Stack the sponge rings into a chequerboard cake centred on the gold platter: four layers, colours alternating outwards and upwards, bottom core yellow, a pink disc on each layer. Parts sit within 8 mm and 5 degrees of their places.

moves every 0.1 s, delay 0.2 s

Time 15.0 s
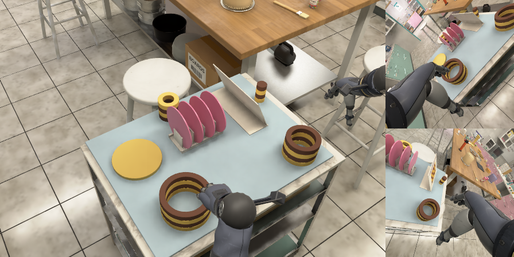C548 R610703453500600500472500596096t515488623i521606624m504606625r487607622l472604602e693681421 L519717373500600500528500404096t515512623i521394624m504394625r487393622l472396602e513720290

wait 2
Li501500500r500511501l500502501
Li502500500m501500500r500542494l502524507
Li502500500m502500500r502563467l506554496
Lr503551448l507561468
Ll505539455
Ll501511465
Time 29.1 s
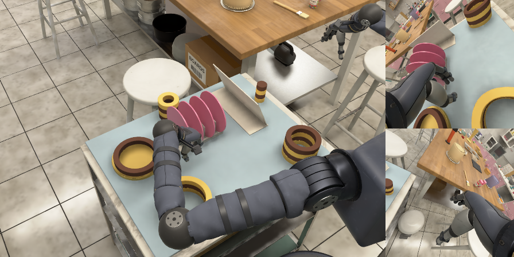C548 R634718551500600500469500595096t515488623i521606624m504606625r487607622l472604602e708691487 L499755452499600500440499420029t515475624i524431625m506431625r490460566l479461559e492704356

L554496509501511499500
L554496509501511499500
L554496508500511500500
L554497508500511500500
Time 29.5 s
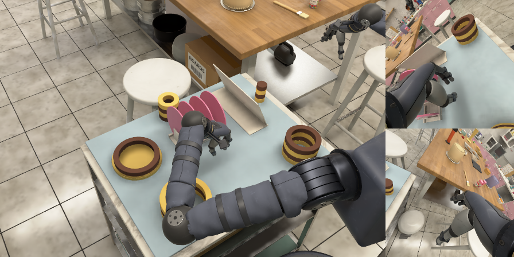C548 R634718551500600500469500595096t515488623i521606624m504606625r487607622l472604602e708691487 L526753456500600500426500433029t515475624i524431625m506431625r490460566l479461559e494714364

L554497508500511499500
L555497508500512499500
L555498509500512500500
L554498510500511500500
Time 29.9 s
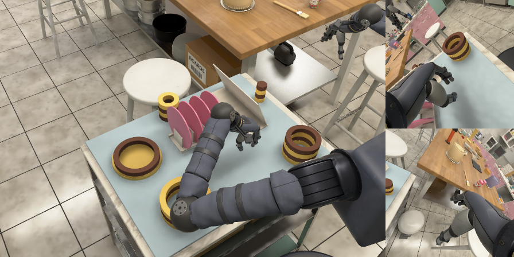C548 R634718551500600500469500595096t515488623i521606624m504606625r487607622l472604602e708691487 L550752459500600500416500446029t515475624i524431625m506431625r490460566l479461559e497725378

L553498512500511500500
L552499514501511499500
L548499516501510499500
L536499515500508500500
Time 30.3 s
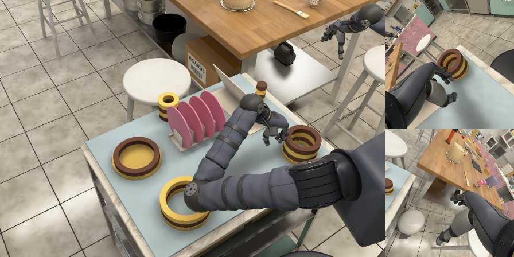C548 R634718551500600500469500595096t515488623i521606624m504606625r487607622l472604602e708691487 L570751463499600500409499460029t515475624i524431625m506431625r490460566l479461559e506734397

L523499512500506500500
L511500506
L503500502
hold
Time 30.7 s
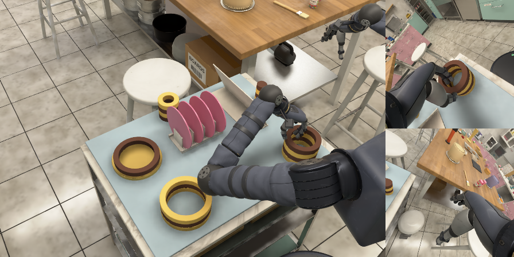C548 R634718551500600500469500595096t515488623i521606624m504606625r487607622l472604602e708691487 L587751470500600500404500472029t515475624i524431625m506431625r490460566l479461559e516737413

hold
L499507500
L499513500t500498500i500504500m500504500
L500515499t500497500i500505500
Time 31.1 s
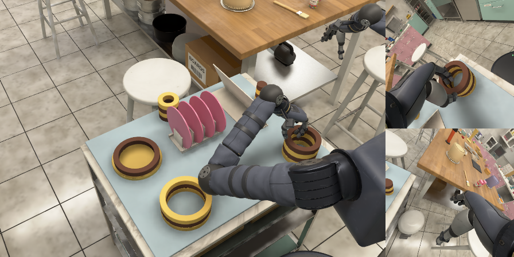C548 R634718551500600500469500595096t515488623i521606624m504606625r487607622l472604602e708691487 L587751470500600500404500472029t515475624i524431625m506431625r490460566l479461559e516737413

L500514499i500505500m500504500
L500510500t500497501i500505500m500504500
L500506500t500497501i500505500m500504500
Lt500497500i500505500m500504500
